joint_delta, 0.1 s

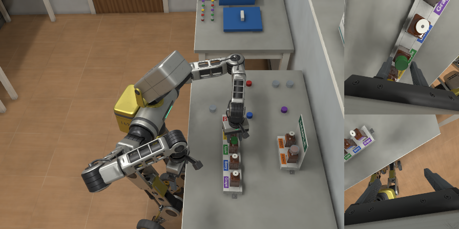R joints 1 122 34 118 -45 101 -138, 281 -290 326, 0 0 -100, 0 -100 0, 110. L joints 96 30 -92 108 -85 90 -162, 399 79 118, 0 0 -100, -86 -51 0, 46. Torso joints 395. Base. Camera 588 -893 1469, -30 58 -76, 92 37 -8

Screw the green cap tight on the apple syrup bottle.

L499500499500499499540500
